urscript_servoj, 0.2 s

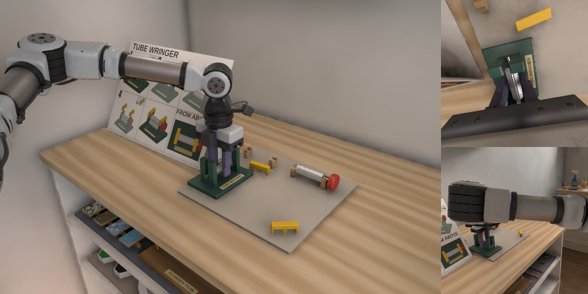R joints -42 100 99 102 82 79 -52, 740 -76 44, 0 0 -100, -13 -99 0, 29. Torso joints 631. Base. Camera 113 -529 520, 72 51 -47, 57 -82 -3
servoj([-0.7259, 1.7478, 1.7262, 1.7840, 1.4265, 1.3874, -0.9028])
rq_move(188)
set_torso([0.631])
set_base([0.000, 0.000, 0.0000])

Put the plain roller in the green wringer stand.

rq_move(170)
